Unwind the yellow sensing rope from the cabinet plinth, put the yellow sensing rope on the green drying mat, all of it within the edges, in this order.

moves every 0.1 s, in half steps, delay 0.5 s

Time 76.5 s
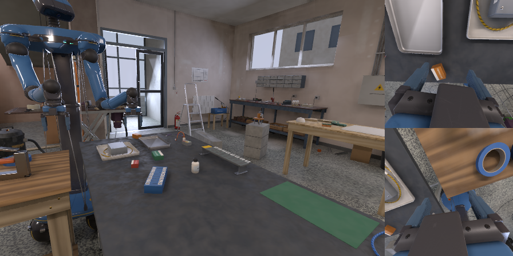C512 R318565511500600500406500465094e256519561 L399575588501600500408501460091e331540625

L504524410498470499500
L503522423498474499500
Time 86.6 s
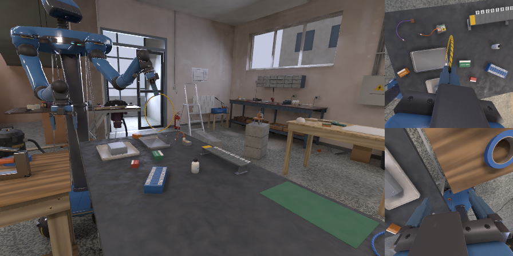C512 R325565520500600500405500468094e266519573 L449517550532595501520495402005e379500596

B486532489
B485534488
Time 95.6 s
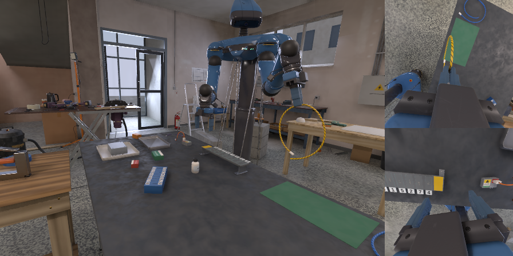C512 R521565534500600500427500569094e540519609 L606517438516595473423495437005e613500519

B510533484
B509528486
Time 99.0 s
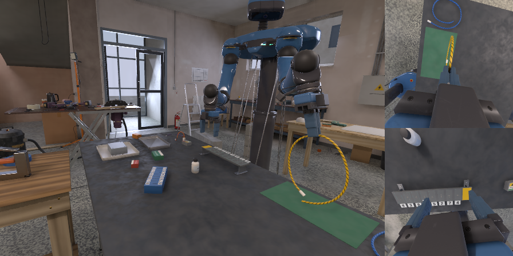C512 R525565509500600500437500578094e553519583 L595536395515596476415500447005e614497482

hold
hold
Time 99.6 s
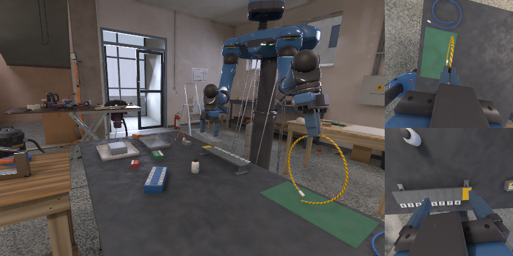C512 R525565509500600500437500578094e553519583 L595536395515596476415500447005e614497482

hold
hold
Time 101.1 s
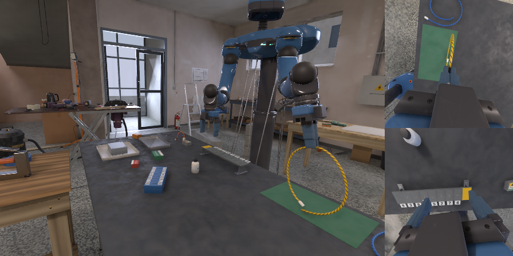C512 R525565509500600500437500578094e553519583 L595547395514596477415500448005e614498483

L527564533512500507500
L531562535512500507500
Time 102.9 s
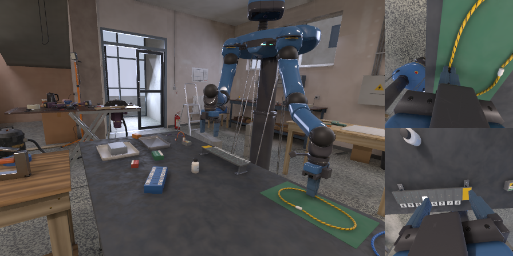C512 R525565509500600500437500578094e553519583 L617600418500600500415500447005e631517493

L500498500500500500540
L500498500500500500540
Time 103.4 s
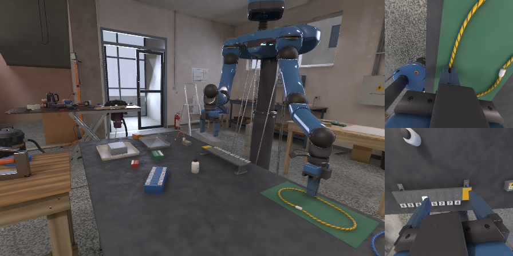C512 R525565509500600500437500578094e553519583 L618601418500600500415500447009e631516493

hold
hold
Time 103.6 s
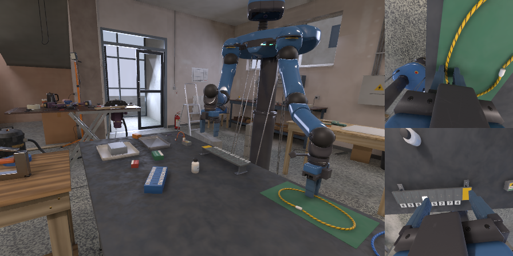C512 R525565509500600500437500578094e553519583 L618601418500600500415500447031e631516493

hold
hold
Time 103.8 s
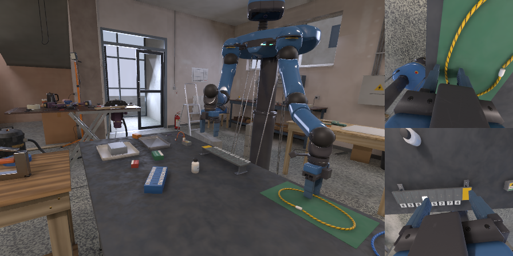C512 R525565509500600500437500578094e553519583 L617600418500600500415500447045e631516493

L502498501
L502486501
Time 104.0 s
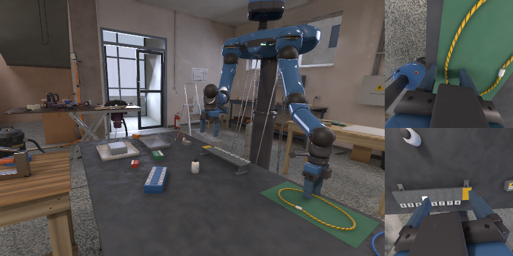C512 R525565509500600500437500578094e553519583 L617600418500600500415500447062e631516493

L499472502
L500454504
L501438507
L504426517
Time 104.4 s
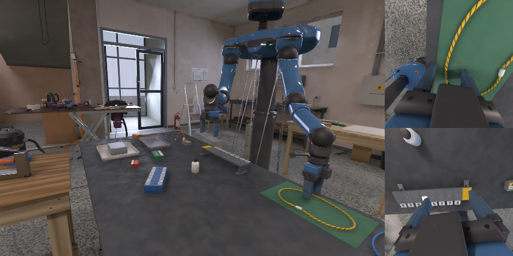C512 R525565509500600500437500578094e553519583 L618600418500600500415500447062e631516493

L504420526
L506420531
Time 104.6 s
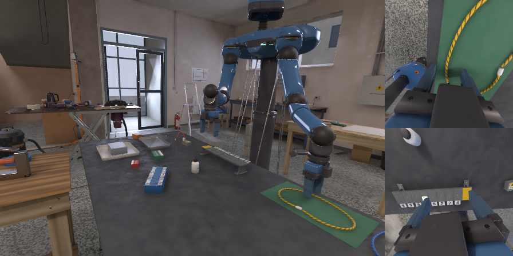C512 R525565509500600500437500578094e553519583 L618597418500600500415500447062e631518494

L507424534502500501500
L506442531
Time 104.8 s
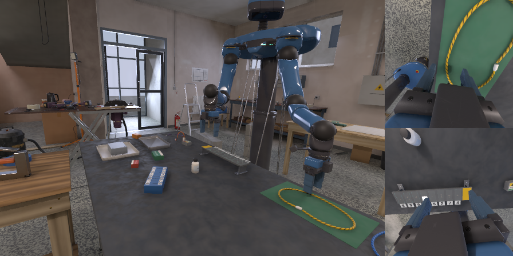C512 R525565509500600500437500578094e553519583 L618591419500600500415500447062e632520497

L504458521
L502478512
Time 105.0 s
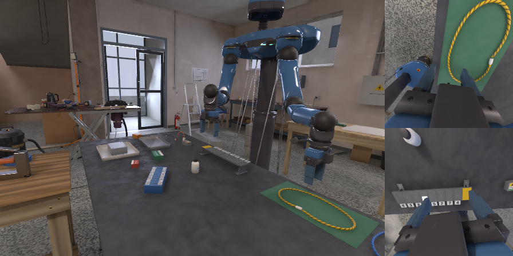C512 R525565509500600500437500578094e553519583 L618582421500600500415500447062e632523500

hold
hold
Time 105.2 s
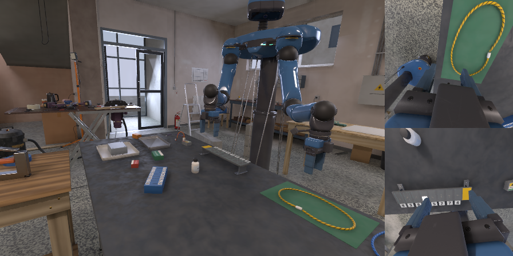C512 R525565509500600500437500578094e553519583 L619573425500600500415500447062e633526503

hold
hold
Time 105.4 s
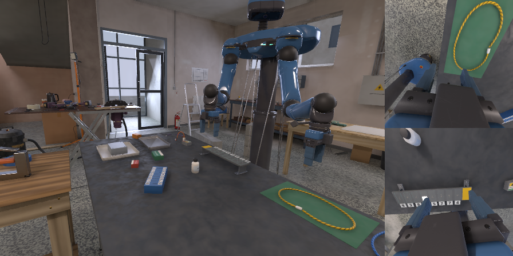C512 R525565509500600500437500578094e553519583 L619569428500600500415500447062e633527505

hold
hold
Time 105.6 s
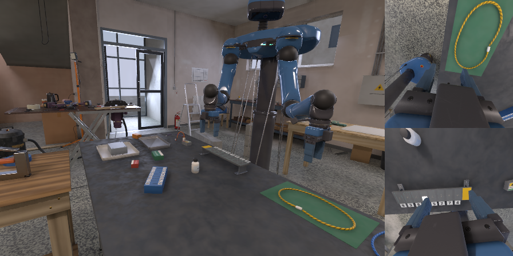C512 R525565509500600500437500578094e553519583 L619568428500600500415500447062e633527505

hold
hold
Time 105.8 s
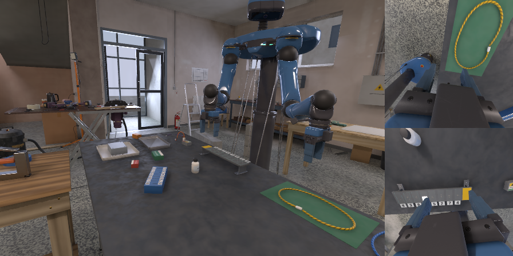C512 R525565509500600500437500578094e553519583 L619568428500600500415500447062e633527505

hold
hold
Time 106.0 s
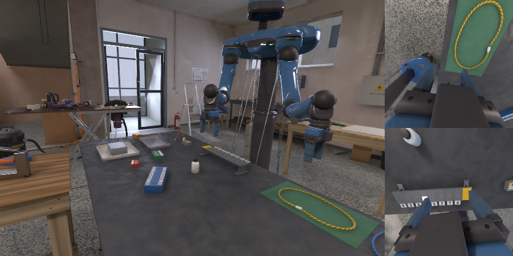C512 R525565509500600500437500578094e553519583 L619568428500600500415500447062e633527505

hold
hold
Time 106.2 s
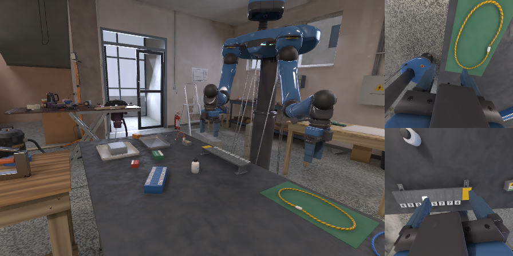C512 R525565509500600500437500578094e553519583 L619568428500600500415500447062e633527505

hold
hold
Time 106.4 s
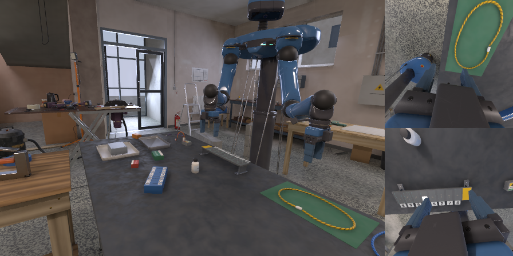C512 R525565509500600500437500578094e553519583 L619568428500600500415500447062e633527505

done
